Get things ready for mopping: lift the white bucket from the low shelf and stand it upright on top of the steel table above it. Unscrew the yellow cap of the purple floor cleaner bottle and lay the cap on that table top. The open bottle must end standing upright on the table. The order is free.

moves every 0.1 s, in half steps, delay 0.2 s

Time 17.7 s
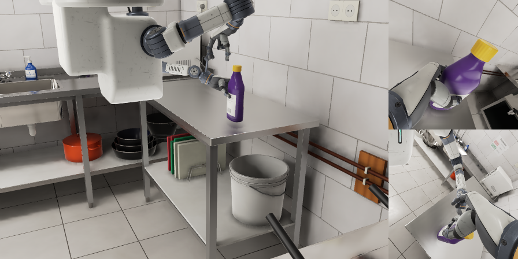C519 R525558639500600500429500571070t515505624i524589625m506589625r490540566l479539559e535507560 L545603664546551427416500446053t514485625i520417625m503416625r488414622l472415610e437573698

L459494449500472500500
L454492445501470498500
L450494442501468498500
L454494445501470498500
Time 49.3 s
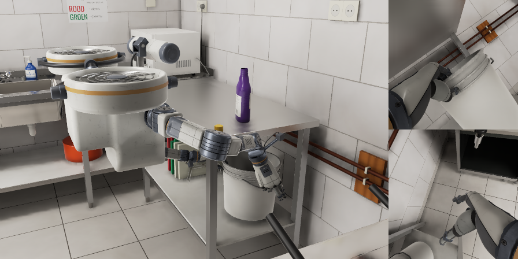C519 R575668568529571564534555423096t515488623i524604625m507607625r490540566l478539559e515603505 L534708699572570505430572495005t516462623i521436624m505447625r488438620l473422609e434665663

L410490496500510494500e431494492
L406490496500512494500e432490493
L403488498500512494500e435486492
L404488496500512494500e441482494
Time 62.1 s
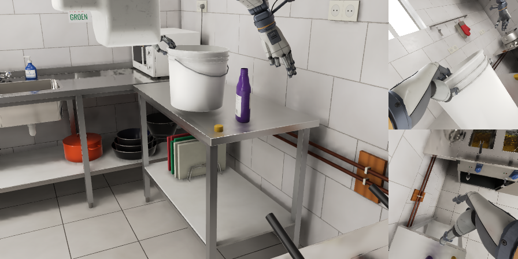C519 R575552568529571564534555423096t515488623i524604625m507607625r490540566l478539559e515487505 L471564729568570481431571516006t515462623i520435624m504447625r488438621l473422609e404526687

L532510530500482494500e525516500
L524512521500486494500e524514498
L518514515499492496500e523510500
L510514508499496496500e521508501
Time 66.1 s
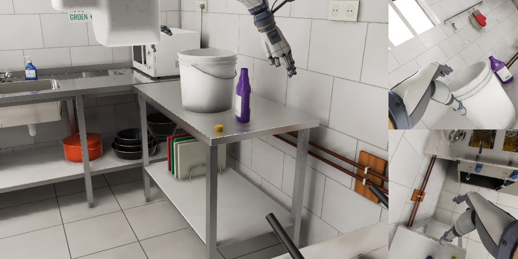C519 R575552568529571564534555423096t515488623i524604625m507607625r490540566l478539559e515487505 L458551740571570494430571507096t515512623i521394624m504394625r487394622l472396602e397522685

hold
hold
hold
hold
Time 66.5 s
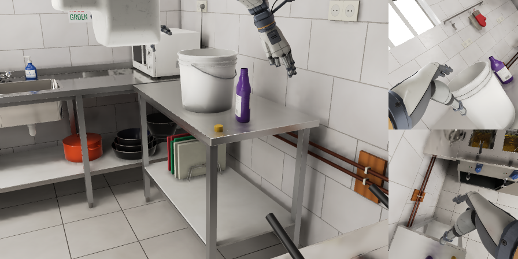C519 R575552568529571564534555423096t515488623i524604625m507607625r490540566l478539559e515487505 L458551740571570494430571507096t515512623i521394624m504394625r487394622l472396602e397522685

hold
hold
hold
hold
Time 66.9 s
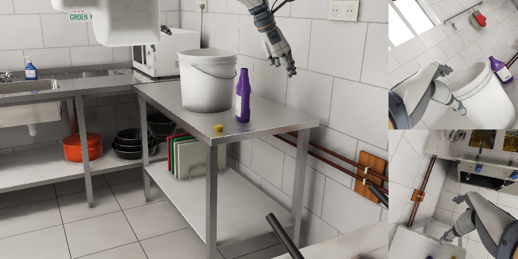C519 R575552568529571564534555423096t515488623i524604625m507607625r490540566l478539559e515487505 L458551740571570494430571507096t515512623i521394624m504394625r487394622l472396602e397522685

hold
hold
hold
hold
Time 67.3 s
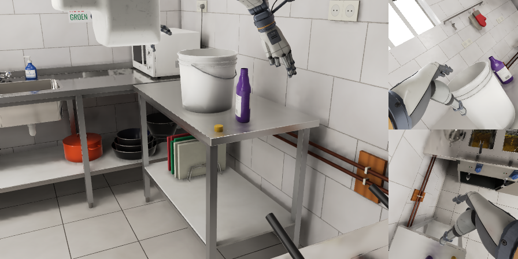C519 R575552568529571564534555423096t515488623i524604625m507607625r490540566l478539559e515487505 L458551740571570494430571507096t515512623i521394624m504394625r487394622l472396602e397522685

hold
hold
hold
hold
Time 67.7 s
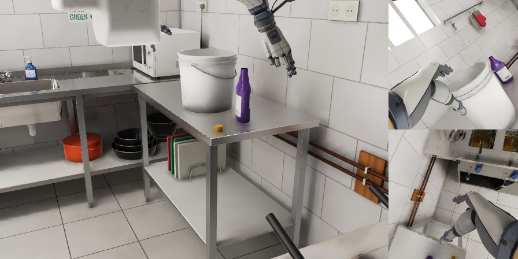C519 R575552568529571564534555423096t515488623i524604625m507607625r490540566l478539559e515487505 L458551740571570494430571507096t515512623i521394624m504394625r487394622l472396602e397522685

hold
hold
hold
hold
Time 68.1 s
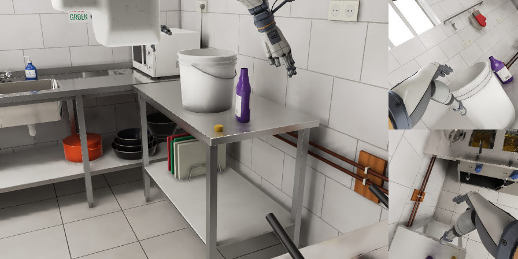C519 R575552568529571564534555423096t515488623i524604625m507607625r490540566l478539559e515487505 L458551740571570494430571507096t515512623i521394624m504394625r487394622l472396602e397522685

hold
hold
hold
hold
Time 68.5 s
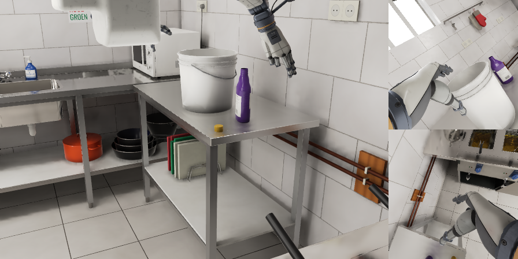C519 R575552568529571564534555423096t515488623i524604625m507607625r490540566l478539559e515487505 L458551740571570494430571507096t515512623i521394624m504394625r487394622l472396602e397522685

done
